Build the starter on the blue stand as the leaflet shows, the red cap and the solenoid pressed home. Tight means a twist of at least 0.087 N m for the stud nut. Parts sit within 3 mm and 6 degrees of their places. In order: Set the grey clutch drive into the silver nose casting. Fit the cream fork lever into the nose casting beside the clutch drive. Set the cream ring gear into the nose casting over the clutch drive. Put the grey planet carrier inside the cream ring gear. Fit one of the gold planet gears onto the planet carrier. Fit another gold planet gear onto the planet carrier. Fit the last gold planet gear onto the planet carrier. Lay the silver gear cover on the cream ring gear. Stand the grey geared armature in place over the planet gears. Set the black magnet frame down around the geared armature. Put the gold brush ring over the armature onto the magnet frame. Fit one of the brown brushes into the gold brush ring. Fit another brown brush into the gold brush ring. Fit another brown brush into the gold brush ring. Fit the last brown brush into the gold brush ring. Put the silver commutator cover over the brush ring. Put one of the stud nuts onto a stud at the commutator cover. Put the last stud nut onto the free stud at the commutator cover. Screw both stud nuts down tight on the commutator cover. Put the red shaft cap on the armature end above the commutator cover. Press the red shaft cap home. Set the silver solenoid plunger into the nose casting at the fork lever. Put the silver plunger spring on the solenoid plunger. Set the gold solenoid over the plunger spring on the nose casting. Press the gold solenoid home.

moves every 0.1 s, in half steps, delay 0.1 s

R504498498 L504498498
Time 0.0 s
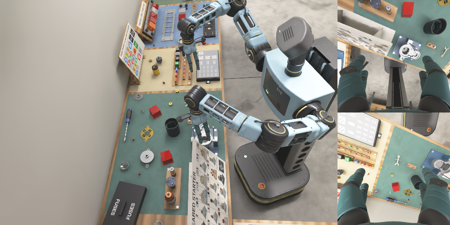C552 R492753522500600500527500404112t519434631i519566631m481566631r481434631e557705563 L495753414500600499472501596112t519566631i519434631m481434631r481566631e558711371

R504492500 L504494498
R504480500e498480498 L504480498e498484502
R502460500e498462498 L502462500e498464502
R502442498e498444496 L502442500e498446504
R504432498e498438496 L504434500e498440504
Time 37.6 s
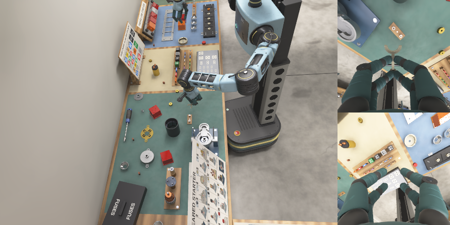C552 R483760629500600499559500581026t519479631i519521631m481521631r481479631e535728681 L492792483512598513433499574001t518507630i519490630m481495630r481506630e554721444

L531430368500424500500
L533436367500424500500
L532464372500424500500
L529502385500430500500
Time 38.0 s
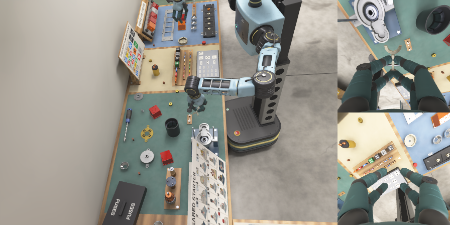C552 R483760629500600499559500581026t519479631i519521631m481521631r481479631e534728681 L496781462505598517409498541000t518507630i519490630m481495630r481506630e569721438

L522558417500450498500e534512494
L514602452500472498500
L505624478t500490495i500516492m500515492r500485492
L505624493t500489495i500518491m500516491r500484491
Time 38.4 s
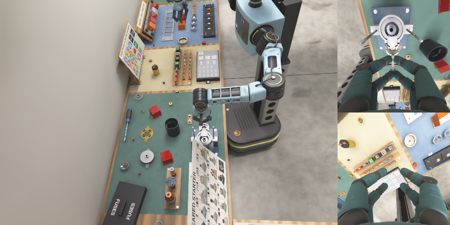C552 R483760629500600500559500581026t519479631i519521631m481521631r481479631e534728681 L500786447500598519401498511000t518507630i519490630m481495630r481506630e576723436

L504606499
L504580501
L504550501
hold
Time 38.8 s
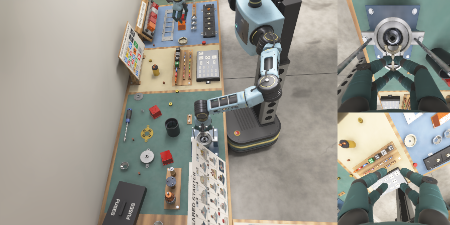C552 R483760629500600500559500581026t519479631i519521631m481521631r481479631e534728681 L500804446501598518400499509000t518507630i519490630m481495630r481505630e573726437

Lt500491496i500515493m500514493r500486493
Lt500495498i500509496m500508496r500492496
Lt500496498i500508497m500506497r500494497
hold
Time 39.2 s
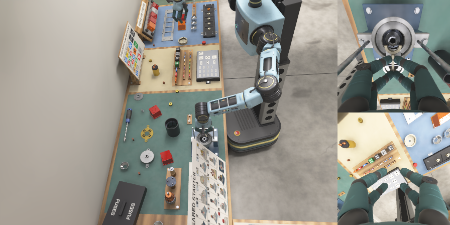C552 R483760629500600500559500581026t519479631i519521631m481521631r481479631e534728681 L500807446500598518400499509001t518507630i519490630m481495630r481506630e572726437

Li500508497
hold
L500498502
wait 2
L502500502
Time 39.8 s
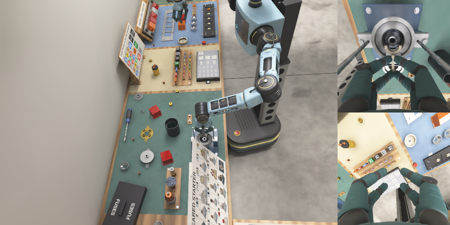C552 R483760629500600500559500581026t519479631i519521631m481521631r481479631e534728681 L500807446500598518400499509002t518507630i519489631m481494630r481506630e572726437

L500506500501500496500
L500510500503500493500
L500512500
L500512502503500495500
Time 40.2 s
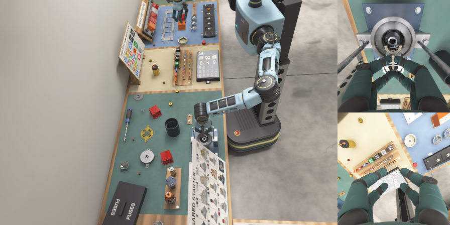C552 R483760629500600500559500581026t519479631i519521631m481521631r481479631e534728681 L500808446502598519400501509002t518507630i519489631m481494630r481506630e571727437

L502512502
L502514502
L502498502
Lt500494498i500510496m500509496r500491496
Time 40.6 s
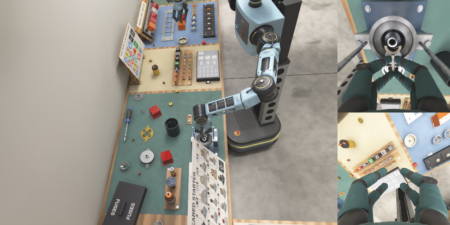C552 R483760629500600499559500581026t519479631i519521631m481521631r481479631e534728681 L500810446504598520400502509002t518507630i519490630m481494630r481506630e569727438

L502498500
hold
hold
hold
L502498502498500502500t500495498i500509496m500508497r500492497
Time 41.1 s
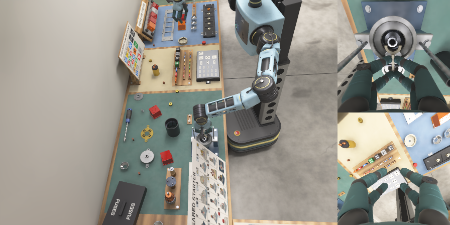C552 R483760629500600500559500581026t519479631i519521631m481521631r481479631e534728681 L500809446504598520400502509002t518507631i519490630m481494630r481506630e569727438

L502492500493500506500t500496498i500508496m500507497r500493497
L504488499488500511500
L504488499488500511500i500508497
hold
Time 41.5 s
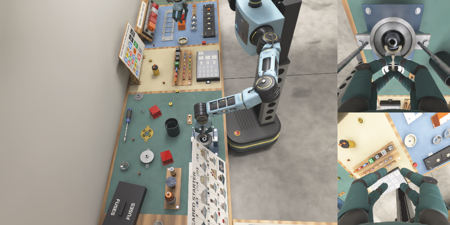C552 R483760629500600500559500581026t519479631i519521631m481521631r481479631e534728681 L500809446501599516400499509002t518508631i519490630m481494630r481506630e571727437

hold
hold
hold
hold
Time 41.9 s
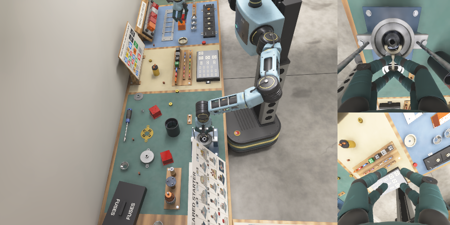C552 R483760629500600500559500581026t519479631i519521631m481521631r481479631e534728681 L500808446499599514400497509002t518507630i519490630m481494630r481506630e573727437

L502500502
L502504502504500499500
L502508502505500497500
L502510500507500496500
L502510500
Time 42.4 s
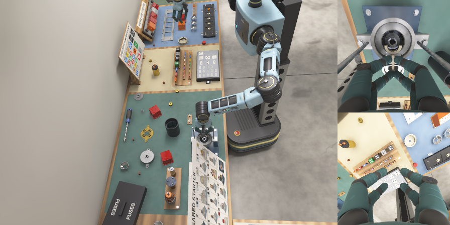C552 R483760629500600500559500581026t519479631i519521631m481521631r481479631e534728681 L500809446499599515400498509002t518507630i519490630m481494630r481506630e573727437

L502510500
L502512502t500495498i500509496r500492496
L502498500t500494497i500511495m500510495r500490495
L502498500t500492497i500512495m500511495r500488495
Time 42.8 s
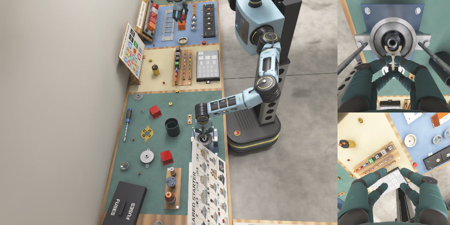C552 R483760629500600499559500581026t519479631i519521631m481521631r481479631e534728681 L500810446500598517400499509002t518507630i519490630m481494630r481506630e571727437

Li500512495
hold
Lr500489494
hold
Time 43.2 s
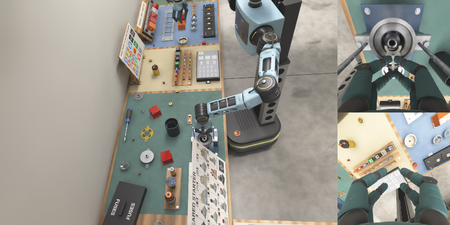C552 R483760629500600500559500581026t519479631i519521631m481521631r481479631e534728681 L500809446500598517400499509001t518507630i519490630m481494630r481506630e572727437

Lt500493497i500512495m500511495r500490495
L502502502t500496498i500508497m500507497r500494497
L502506502500498502500
L502510502t500495498i500509496m500508496r500493496
L502514502t500494497i500511495m500510495r500490495
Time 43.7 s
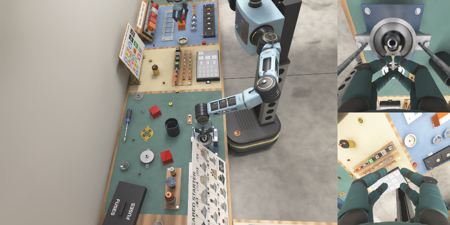C552 R483760629500600500559500581026t519479631i519521631m481521631r481479631e534728681 L500810446500598517400499509002t518507630i519490630m481494630r481506630e572727437

L502498500500500500500t500492497i500513494m500512494r500487494
Lt500491496i500514494m500513494r500486493
Li500513494
hold
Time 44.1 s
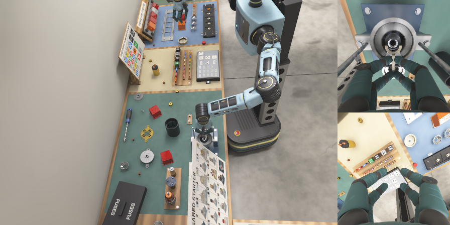C552 R483760629500600500559500581026t519479631i519521631m481521631r481479631e534728681 L500810446500598517400498509001t518508630i519490630m481495630r481506630e572727437

L502498502
hold
L502500502t500494498i500509496m500508496r500492496
L503502503498500500500t500496498i500507497m500506497r500494497
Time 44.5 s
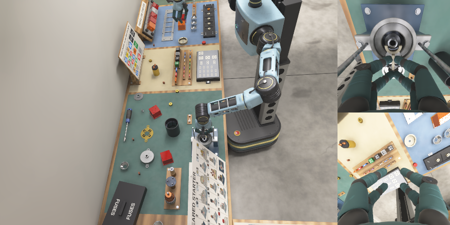C552 R483760629500600500559500581026t519479631i519521631m481521631r481479631e534728681 L500810446500598518400498509001t518507630i519490630m481495630r481506630e572727437

L503506503496500501500
L503508503494500501500t500494497i500509496m500508496r500491496
L503512503t500493497i500511495m500510495r500489495
L503514503496500501500t500491497i500513495m500512495r500487494
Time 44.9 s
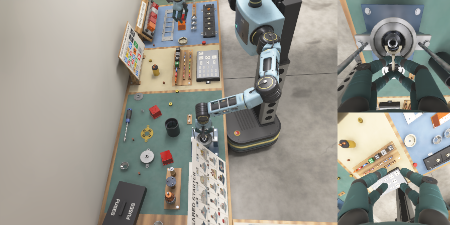C552 R483760629500600500559500581026t519479631i519521631m481521631r481479631e534728681 L500810446499599516400498509001t518508630i519490630m481495630r481506630e572727437

L502500502500500500500t500490496i500515493m500514493r500485492
hold
Lm500514493
hold
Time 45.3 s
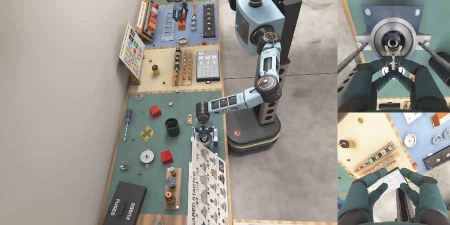C552 R483760629500600500559500581026t519479631i519521631m481521631r481479631e534728681 L500810446499599515400498509001t518507630i519491630m481495629r481506630e572727437

hold
L502500502
Lt500489495i500517492m500516492r500483491
L502496502498500502500
L502496500
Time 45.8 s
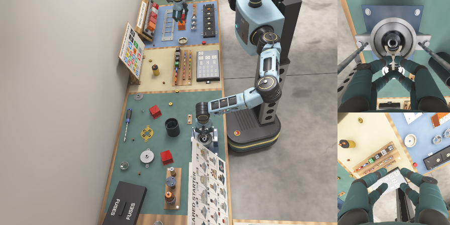C552 R483760629500600500559500581026t519479631i519521631m481521631r481479631e534728681 L500810446499599515400498509001t518507630i519491630m481495629r481506630e573727437

L502498500i500516493m500515492r500484492
L503504497t500493498i500510496m500510496r500490496
L502508500t500496499i500507498m500506498r500494498
L502510500i500507497r500493497
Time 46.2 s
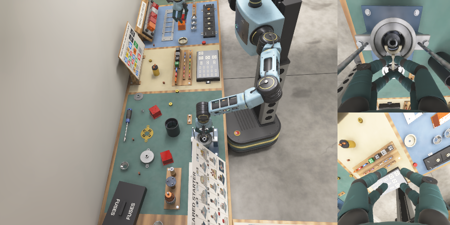C552 R483760629500600500559500581026t519479631i519521631m481521631r481479631e534728681 L500810446498599515400497509001t518507630i519490630m481495630r481506630e573727437

L502498500t500494498i500509497m500507497r500491496
Lt500494497i500509496m500508496
hold
hold
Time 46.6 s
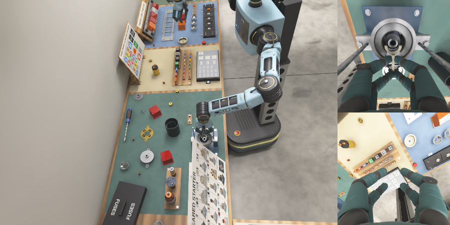C552 R483760629500600499559500581026t519479631i519521631m481521631r481479631e534728681 L500810446498599514400497509002t518508631i519490630m481495630r481507631e573727437

hold
L502498502
L502500502t500495498i500507497m500506497r500493496
L502504500502498498500
